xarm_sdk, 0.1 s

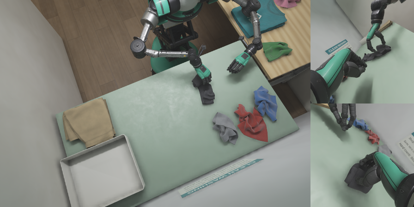R 580 -85 43, 9 5 -99, 89 44 11, 43, tips 15 18 124, 21 76 126, 4 76 125, -12 76 122, -28 78 110. L 609 88 77, 19 -53 -82, -28 78 -57, 0, tips 13 -44 123, 23 -51 126, 3 -51 125, -12 -50 122, -27 -53 109. Base. Camera 944 -578 1206, -27 10 -96, 40 92 -2
right.set_servo_cartesian([579.8, -85.0, 42.9, 173.9, -0.4, 116.2])
right.set_gripper_position(383)
right.move_thumb(15.4, 17.7, 124.3)
right.move_index(20.9, 75.9, 125.6)
right.move_middle(3.9, 76.0, 125.2)
right.move_ring(-12.4, 76.3, 121.6)
right.move_little(-27.7, 78.0, 109.5)
left.set_servo_cartesian([608.5, 87.5, 77.0, -145.6, -0.2, -160.2])
left.set_gripper_position(0)
left.move_thumb(13.3, -43.9, 122.6)
left.move_index(22.6, -50.6, 125.8)
left.move_middle(3.4, -50.9, 125.2)
left.move_ring(-12.4, -50.5, 121.9)
left.move_little(-27.2, -52.7, 108.7)
base.move(0.0, 0.0, 0.0)

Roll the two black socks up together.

right.set_servo_cartesian([575.2, -90.9, 51.4, 175.0, -0.1, 112.7])
right.set_gripper_position(313)
right.move_thumb(15.4, 23.7, 123.3)
right.move_index(20.9, 71.9, 124.6)
right.move_middle(3.9, 74.0, 124.2)
right.move_ring(-12.4, 70.3, 121.6)
right.move_little(-27.7, 72.0, 109.5)
left.set_servo_cartesian([608.4, 87.4, 77.1, -145.6, -0.2, -160.2])
left.move_thumb(13.7, -45.2, 122.3)
left.move_index(21.8, -50.2, 125.8)
left.move_middle(3.8, -50.7, 125.5)
